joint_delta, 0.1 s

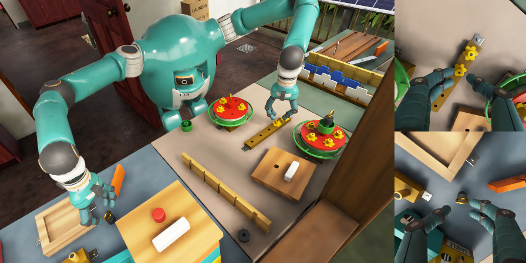R joints 107 84 -75 64 99 -91 -134, 585 -489 71, 3 0 -100, -76 65 -2, 34, tips 0 -26 146, 12 25 146, -12 25 146. L joints 140 66 -111 100 -66 73 92, 524 184 61, -1 0 -100, 77 63 -1, 22, tips 0 20 145, 12 -19 146, -12 -19 147. Torso joints 375. Base. Camera 995 -331 654, -67 25 -70, 44 89 -10

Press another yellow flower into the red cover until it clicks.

R500500500501500500500501t500500500i500500500m500500500 L496500499505495493504501t500500500i500500501m500499500 B500500500
